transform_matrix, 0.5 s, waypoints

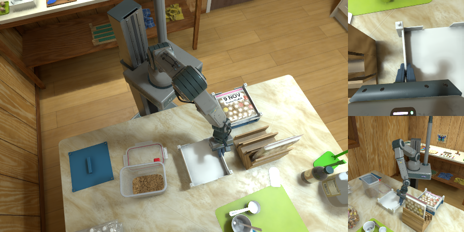R 549 -89 67, 34 -20 -92, -51 -86 0, 5. Base. Camera 595 -475 1196, -30 31 -90, 75 67 -2
matrix: 0.788 -0.512 0.341 0.549 -0.471 -0.859 -0.202 -0.089 0.396 -0.001 -0.918 0.067; gripper: 0.005
base: 0.000 0.000 0.000

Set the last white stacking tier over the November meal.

matrix: 0.791 -0.510 0.338 0.490 -0.466 -0.860 -0.208 0.036 0.397 0.007 -0.918 0.175; gripper: 0.000
